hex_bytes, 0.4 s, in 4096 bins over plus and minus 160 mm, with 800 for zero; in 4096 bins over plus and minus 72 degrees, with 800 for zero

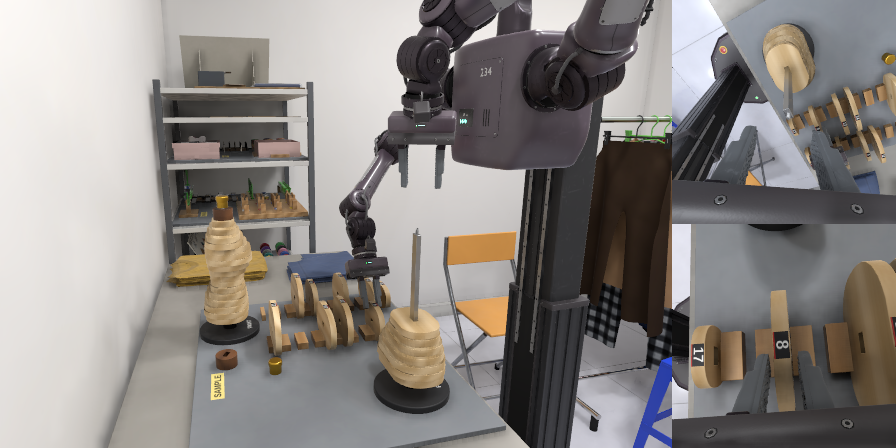R 95 487 1135, 13 87 -47, -97 0 -25, 24. L 154 112 817, 7 97 23, -96 0 28, 49. Base. Camera 580, 0 23 97, 100 0 0

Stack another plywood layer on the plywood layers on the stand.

7E3800837804803801FF28008008008008008008E0800800800
